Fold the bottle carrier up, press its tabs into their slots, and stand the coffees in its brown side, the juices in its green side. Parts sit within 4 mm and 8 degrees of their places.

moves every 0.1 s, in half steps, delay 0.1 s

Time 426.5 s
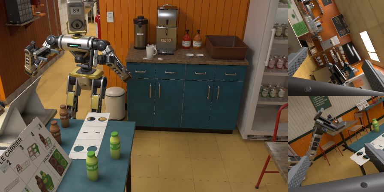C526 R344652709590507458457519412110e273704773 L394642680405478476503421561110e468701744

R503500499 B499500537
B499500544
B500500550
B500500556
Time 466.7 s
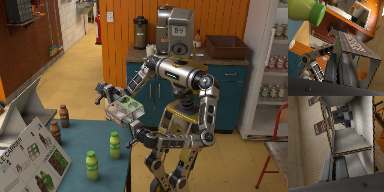C526 R475671573562500421517598514014e474708669 L478689553438500578480403484002e580700532

hold
R498500504499500502500
R491500518494500508500 L499500497499498502500
R484500537488500516500e505504518 L498500499496498503500
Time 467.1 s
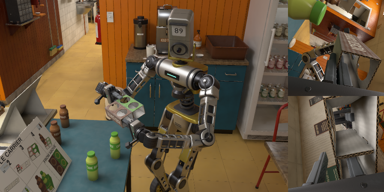C526 R474671573562500421516598513035e474708669 L478689553438500579480403484002e579700531

R478500556481500526500e507506528 L498500499496500505500
R474502563474496536500 L498498499495500506500
R477506547468488553500 L497498496493500510500
R485510522465482572500 L497498496491500514500
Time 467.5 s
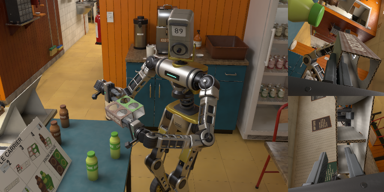C526 R469671585563501422493600496035e474708674 L477688553438500578484402488002e579700532

R493512505464476585500 L497498496489500513500
R495514497463474586500 L496498498489500513500
R494514495464476589500e474474472 L496496498489500514500
R493514492464478589500 L496498498489500514500
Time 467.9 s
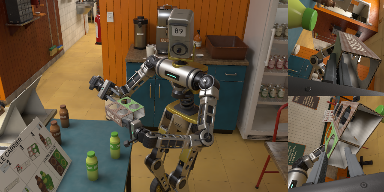C526 R468674587569519430447579469035e468704671 L477688552438500578493400494002e578700532

R493512492465478590500 L499496497489500514500
R491512491466480588500 L499496497489500514500
R494514484471484579500 L496496498490500515500
R501518476475488566500 L496498498491500514500
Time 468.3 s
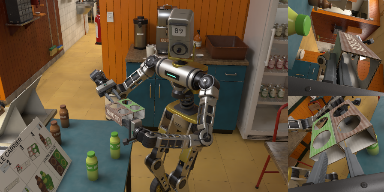C526 R466676585558544432420520444035e464699668 L476687552438500578504400503002e577700532

R513524469482492542500e511512490 L498500499493500510500
R522528464490496520500 L499498497494500508500
R523526467495500506500 L498500499495500506500
R518522473496502503500 L500500500
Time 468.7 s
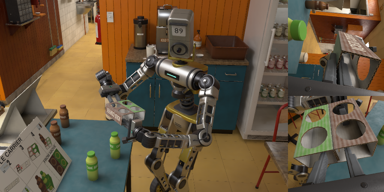C526 R469682578546553429423484439035e466702666 L476687551438500578513401510002e576700533

R510512485
L500500500500500500500
hold
R500500500
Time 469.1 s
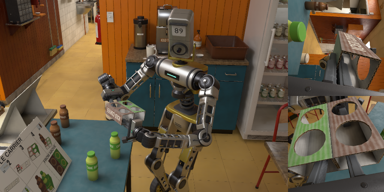C526 R471684575545552427422483439035e467702665 L476687551438500578513401511002e576700533

R500500500500500500465
hold
hold
hold
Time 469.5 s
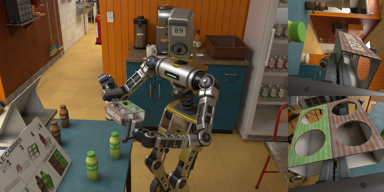C526 R470684575545552427422483439005e467702665 L476687551438500579513401511002e576700533

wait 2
L500498500500500500540
L500498500500500500540
L500500500500500500540
L500502500500500500515
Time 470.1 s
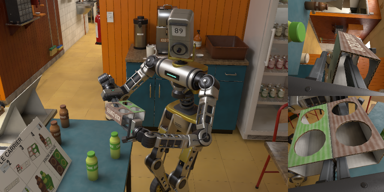C526 R471684575545552427422483439005e467702665 L476687551438500579514401511043e576700533

hold
R500500500 L500500500
L510500489
L526500468
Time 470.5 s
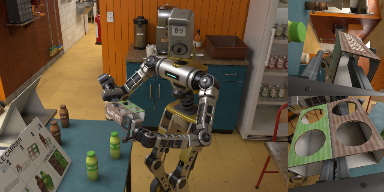C526 R470684575545552428422483439005e467702665 L476687551438500579514401511050e577700533

R494502513 L539500441496498500500
R483508534 L546500418487496500500e527480475
R476524564501502498500 L525502416468490498500
R476544591503504495500e527520586 L484504432447482494500
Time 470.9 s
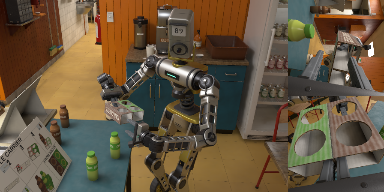C526 R468686580545552427422483440005e467703668 L484687537436506577513402518050e581698529

R466568593506506492500e540522588 L453502446430478493500
R446588570507508490500 L441502452424476492500
R426600533507508490500 L442502450423474494500
R411602501507508490500 L442502450423474494500
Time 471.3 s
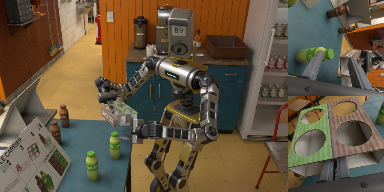C526 R459701596544552427418490443005e474707685 L474688526427543553501424565050e579687522

R406598479509510491500 L442498450423476494500
R406594470508510493500 L443494448425476495500
R424588472505508494500 L440500449427476494500
R455582483e494500457 L436510449432476494500
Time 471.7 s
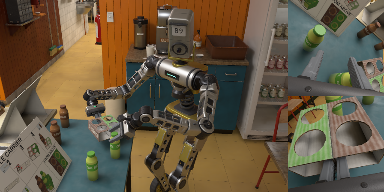C526 R438724592544552427415500448005e470705676 L461687513424565502482476596050e570675519

R479568492502504501500 L440522460448482497500
R493546497502502501500 L453534477474492499500
R499526497 L471534491
hold
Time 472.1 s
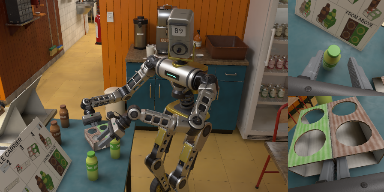C526 R435735591543553427414500449005e471706673 L451692507426564481475500597050e562674521

L498506499500498500500
hold
L499502502500500500500
R500500500500500500535
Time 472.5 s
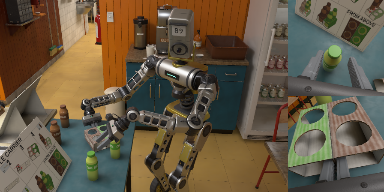C526 R435735591543553427414500449005e471706673 L450694507426564480474500597050e561675522

hold
hold
hold
R496494509
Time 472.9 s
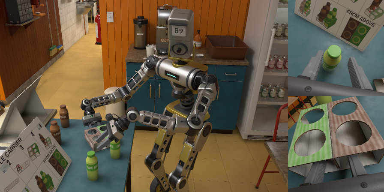C526 R435735591543553427414500449040e471706673 L450694507426564480474500597050e561675522

R485480526
R472466544
R463456558500504500500
R452446559503518499500
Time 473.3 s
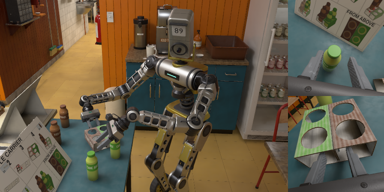C526 R431730598543553427414500450040e469704676 L450694507426564480474500597050e561675522

R437434556505540498500e501490554
R428424552507558499500e512494559
R423422549507568499500e513492560
R422424547507572499500e510488554
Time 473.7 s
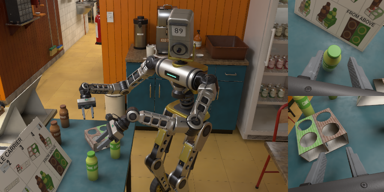C526 R417716609517556419402502480040e469701687 L450694507426564480474500597050e561675522

R423424549507574499500e505484545
R422424551507576499500e497480534
R423422554507576499500e487474523
R423432549507572499500e478470509
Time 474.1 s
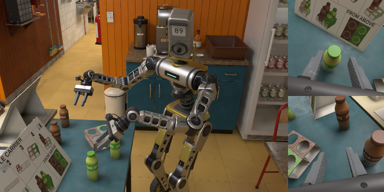C526 R399697622468561428409502541040e469696698 L450694507426564480474500597050e561675522

R420448541507566499500e471470491
R431478522505550498500e475482479
R455512501503524499500e487498476
R479528488
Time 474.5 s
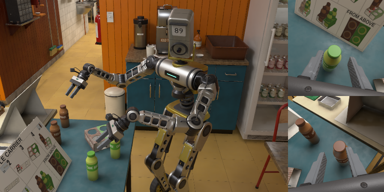C526 R385691627446564445429500570040e464692696 L450694507426564480474500597050e561675522

R493518492
R499504497500500500500
hold
hold
R493514492500500500525
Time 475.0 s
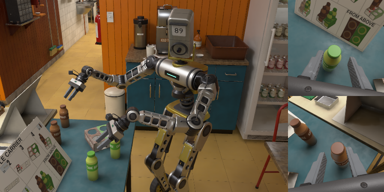C526 R384694626446564446429500570040e464693693 L450694507426564480474500597050e561675522

R484528483
R479538479 L500500500
R477540478
R478536481
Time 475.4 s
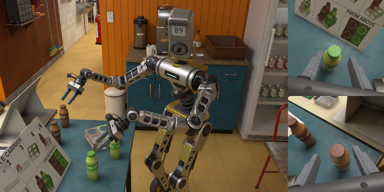C526 R380700622446564446429500570065e463694689 L450694507426564480474500597050e561675522

R483528485
R491516491
hold
hold
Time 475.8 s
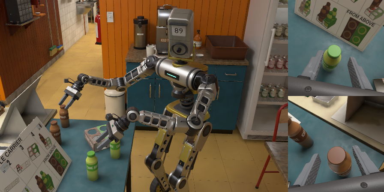C526 R377705619446564446429500570065e463695687 L450694507426564480474500597050e561675522

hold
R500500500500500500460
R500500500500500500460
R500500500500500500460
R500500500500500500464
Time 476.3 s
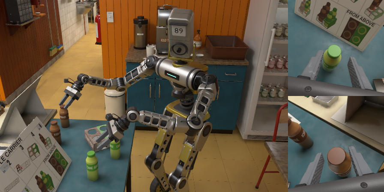C526 R377705619446564446429500570036e463695687 L450694507426564480474500597050e561675522

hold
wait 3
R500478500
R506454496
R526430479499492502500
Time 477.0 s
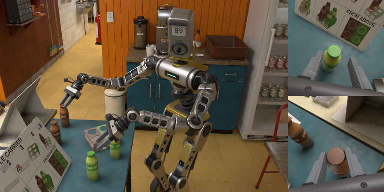C526 R378700619446564446429500570037e462693687 L450694507426564480474500597050e561675522

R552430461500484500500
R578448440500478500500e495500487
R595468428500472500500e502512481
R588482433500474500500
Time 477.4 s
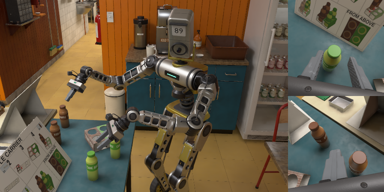C526 R390689610453564439421500561000e460692686 L450694507426564480474500597050e561675522

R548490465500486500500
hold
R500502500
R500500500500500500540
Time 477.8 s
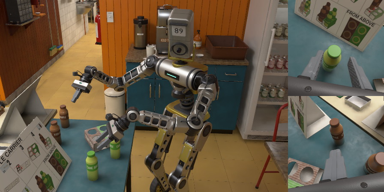C526 R399687603459564435416499554000e461693683 L450694507426564480474500597050e561675522

R496498513500504500540
R485498535500508500540
R471498564500514500535
R459496589500522500500
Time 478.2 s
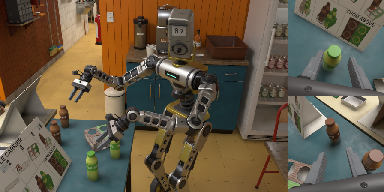C526 R397687608456564437418499557054e461693686 L450694507426564480474500597050e561675522

R453504593500524500500e513496542
R448518579500522500500e513502528
R455532547500516500500
R469536509
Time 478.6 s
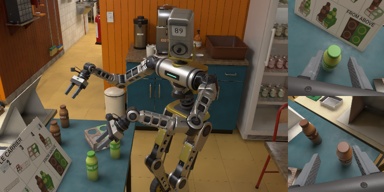C526 R387689626446564445428500570066e464692694 L450694507426564480474500597050e561675522

R484526492
R495512493
R499502497
hold
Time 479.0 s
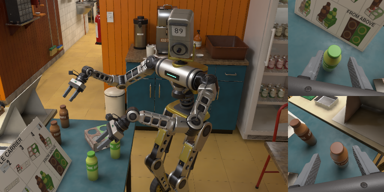C526 R384694626446564446429500571066e464693693 L450694507426564480474500597050e561675522

hold
R495508496
R487520489
R479534483
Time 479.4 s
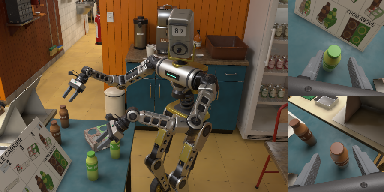C526 R383695625446564446429500571066e464694693 L450694507426564480474500597050e561675522

R475540479
R477538478
R480532481
R488522488
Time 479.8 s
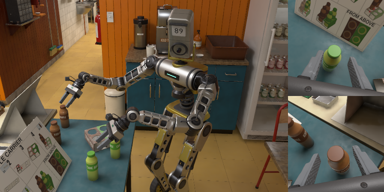C526 R378703620446564446429500571066e463695688 L450694507426564480474500597050e561675522

hold
hold
R500500500500500500460
R499500502500500500460
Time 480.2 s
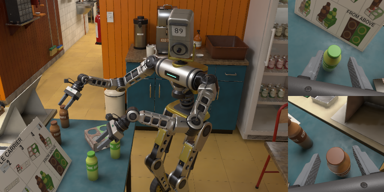C526 R377705619446564446429500571051e463695687 L450694507426564480474500597050e561675522

R500500500500500500460
R500500500500500500490
R500500500500500500490
R500500500500500500490
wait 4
R500476500
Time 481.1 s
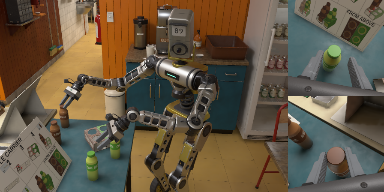C526 R377705619445564446429499571035e463695687 L450694507426564480474500597050e561675522

R506452496500498500500
R526430479498492499500
R552428461498486499500e490490489
R579444443499478502500e498502486
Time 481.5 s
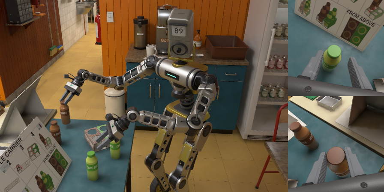C526 R383693615449565443425500567035e460692685 L450694507426564480474500597050e561675522

R597464429499472502500
R604476422500468500500
R605476420500468500500
R606476422500468500500e500510467
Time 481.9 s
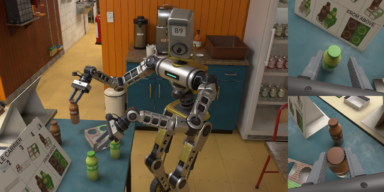C526 R401687602460565435414500551035e461693683 L450694507426564480474500597050e561675522

R605478424498468499500
R602482427498470499500
R589490434500474500500
R558510457500482500500
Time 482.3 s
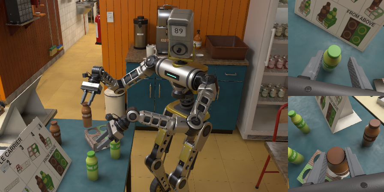C526 R423683586476565428405500531035e460695676 L450694507426564480474500597050e561675522

R526528484
R505524498
hold
hold
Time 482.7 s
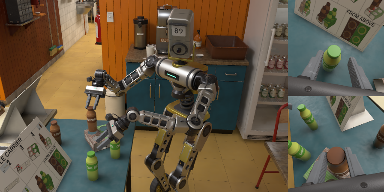C526 R429687582480565426403500526035e462697674 L450694507426564480474500597050e561675522

R500498500
R500500500
R500510500
R500524500
R500536500
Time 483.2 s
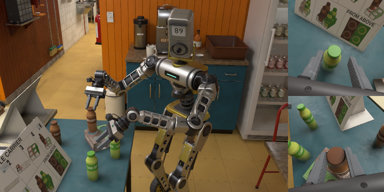C526 R429689582480565426403500526035e462697674 L450694507426564480474500597050e561675522

R500542500e521522508
R502550501
R502552501
R500544500
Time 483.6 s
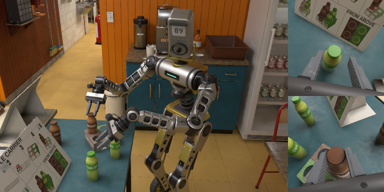C526 R429699582480565426403500526035e466701676 L450694507426564480474500597050e561675522

R500530500
R502514501
hold
hold
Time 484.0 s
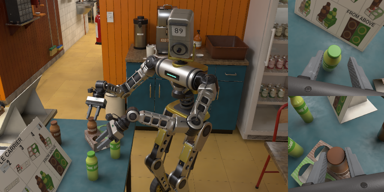C526 R429704582480564426404499526035e469704678 L450694507426564480474500597050e561675522

hold
R500502500500500500530
hold
hold
hold
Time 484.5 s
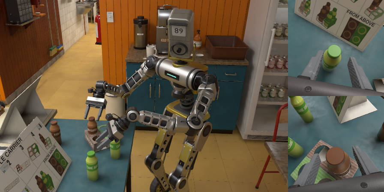C526 R429704582479564426404499526065e469704678 L450694507426564480474500597050e561675522

R503490508
R506474520
R492456530500504500500
R465444532501514498500
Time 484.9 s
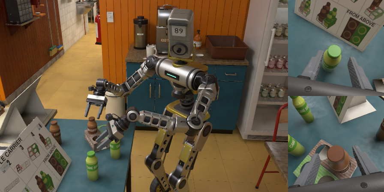C526 R428699585479564426404499527065e468702681 L450694507426564480474500597050e561675522

R431444518500526500500
R397458497500538500500
R379472479500544500500e470472432
R374476477500546500500e472468424
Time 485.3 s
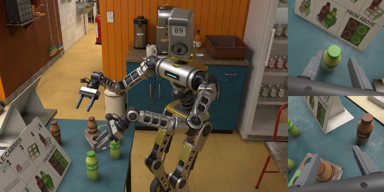C526 R412691587464564432412500547065e463697676 L450694507426564480474500597050e561675522

R381486476500542500500e475464428
R395502474499534502500e482466436
R423520472499522502500e493478450
R454532476
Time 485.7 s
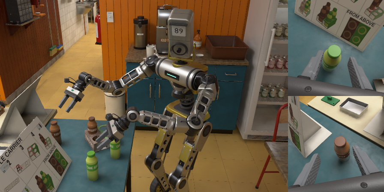C526 R388689581448564444428500569065e457690661 L450694507426564480474500597050e561675522

R479530483
R493516492
hold
hold
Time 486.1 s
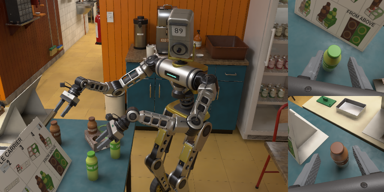C526 R384694578446564445429500570065e457689657 L450694507426564480474500597050e561675522

R493514492
R483528485
R476538480
R475540479
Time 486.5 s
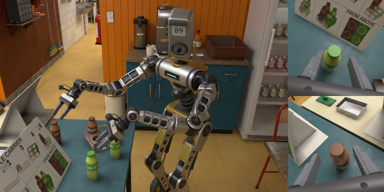C526 R382698576446564445429500570065e458688655 L450694507426564480474500597050e561675522

R478536481e492484485
R482528482e494484490
R488514492
hold
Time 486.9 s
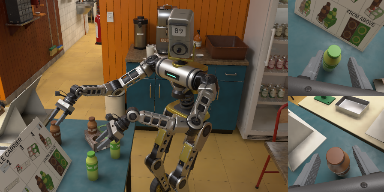C526 R377705572446564446429500570065e457686652 L450694507426564480474500597050e561675522

hold
R499500502500502500460
R499500502500502500460
R500500500500500500460
R500502500500500500465
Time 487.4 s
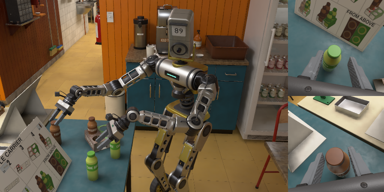C526 R377705572446564446430500571035e457686651 L450694507426564480474500597050e561675522

hold
hold
R503476499
R510448494500498500500
R534424476499490502500
